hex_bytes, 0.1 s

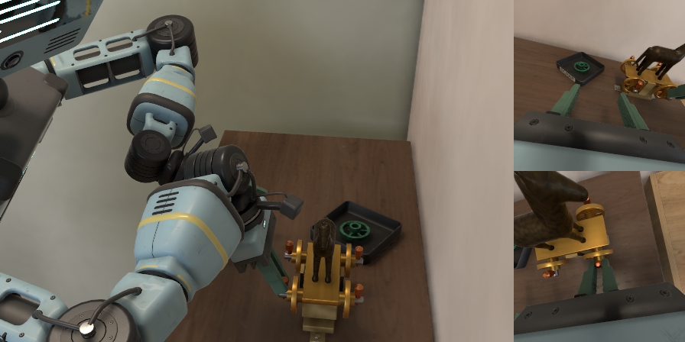R 31 668 787, 42 91 -4, -13 2 -99, 11. L -3 658 978, 90 42 -11, -13 1 -99, 69. Base. Camera 761, 0 51 86, 100 0 0

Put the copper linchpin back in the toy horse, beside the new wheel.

800800800800800800BA8800800800800800800603800800800
